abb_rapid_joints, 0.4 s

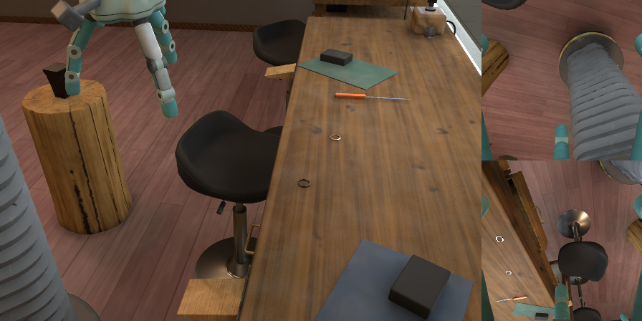R joints -5 124 16 107 -85 102 78, 367 -416 442, 4 6 -100, -5 100 6, 142, tips 0 -82 147, 71 41 147, -71 41 147. L joints 111 5 -93 69 -111 119 -66, 531 -19 400, 0 0 -100, 0 -100 0, 142, tips 0 82 147, 71 -41 147, -71 -41 147. Torso joints 343. Camera 190 -926 670, 45 69 -56, 83 -56 -2
T_ROB_R: MoveAbsJ [-4.8,123.9,15.8,107.3,-84.5,102.1,78.4], vmax, fine, tool0;
T_ROB_R: g_MoveTo 142.1;
T_ROB_R: Set_thumb [0.0,-81.8,146.7];
T_ROB_R: Set_index [70.7,40.8,146.7];
T_ROB_R: Set_middle [-70.7,40.8,146.7];
T_ROB_L: MoveAbsJ [111.2,5.1,-92.6,68.9,-110.7,119.5,-66.0], vmax, fine, tool0;
T_ROB_L: g_MoveTo 142.1;
T_ROB_L: Set_thumb [0.0,82.0,146.6];
T_ROB_L: Set_index [71.1,-41.1,146.5];
T_ROB_L: Set_middle [-71.1,-41.0,146.5];
Set_torso [343.4];

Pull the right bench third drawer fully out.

T_ROB_R: MoveAbsJ [3.9,118.0,3.0,110.4,-77.5,88.2,73.5], vmax, fine, tool0;
